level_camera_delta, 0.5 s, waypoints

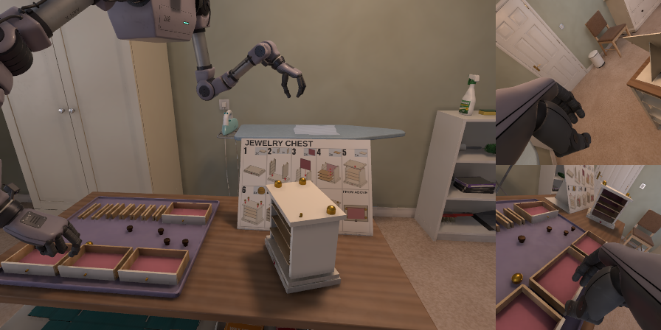R -468 429 575, -1 98 21, 100 0 8, 32, tips 15 23 124, 23 70 126, 5 71 125, -11 40 66, -27 37 59. L 198 138 1252, 12 99 3, -92 10 38, 25, tips 15 -27 124, 22 -67 125, 5 -66 125, -13 -67 122, -32 -68 110. Base. Camera 1329, -1 35 94, 100 2 0

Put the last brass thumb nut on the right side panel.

R470521551477480496501t500500500i500500500m500499500r500500500l500501500 L500500500500500500501t500500500i500500501m500500500r500500500l500500500 B500500500
